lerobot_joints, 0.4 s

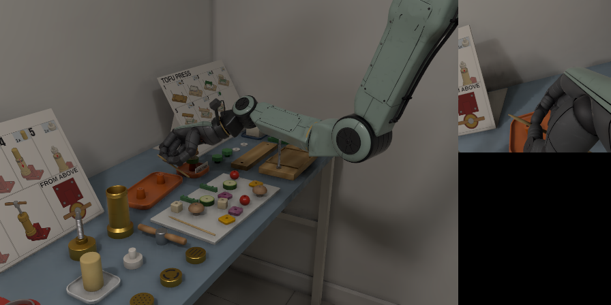R joints 21 12 80 48 -56 4, 696 -28 112, 26 73 -63, 94 -35 -2, 0, tips 22 46 128, 25 64 131, 8 53 81, -13 50 72. Torso joints 720. Camera 38 876 577, 43 -83 -36, -89 -46 0
{"j1.pos": 20.5, "j2.pos": 12.4, "j3.pos": 80.5, "j4.pos": 48.3, "j5.pos": -55.6, "j6.pos": 4.0, "grip.pos": 0, "thumb_x.pos": 22.1, "thumb_y.pos": 46.3, "thumb_z.pos": 128.3, "index_x.pos": 25.0, "index_y.pos": 64.0, "index_z.pos": 130.7, "middle_x.pos": 8.1, "middle_y.pos": 52.9, "middle_z.pos": 81.5, "ring_x.pos": -13.5, "ring_y.pos": 50.2, "ring_z.pos": 72.5, "t1.pos": 719.6}

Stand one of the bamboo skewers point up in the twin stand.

{"j1.pos": 20.3, "j2.pos": 13.8, "j3.pos": 72.2, "j4.pos": 66.9, "j5.pos": -48.1, "j6.pos": -0.5, "grip.pos": 0, "thumb_x.pos": 22.3, "thumb_y.pos": 48.5, "thumb_z.pos": 128.1, "index_x.pos": 25.3, "index_y.pos": 61.7, "index_z.pos": 129.4, "middle_x.pos": 8.1, "middle_y.pos": 53.0, "middle_z.pos": 81.1, "ring_x.pos": -13.5, "ring_y.pos": 50.2, "ring_z.pos": 72.6, "t1.pos": 719.6}
